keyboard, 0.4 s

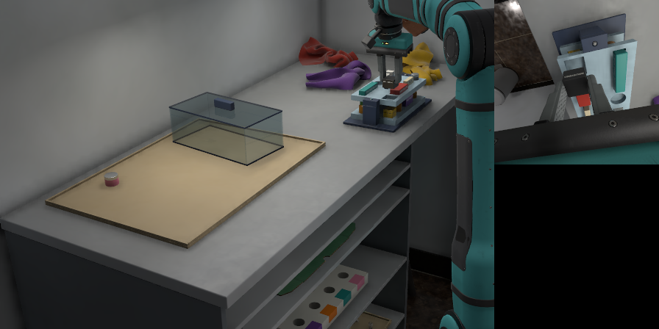R 346 598 1841, 8 99 13, -83 0 55, 32. Base. Camera 735, -2 41 91, 100 6 0

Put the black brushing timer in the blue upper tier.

> f29 x6
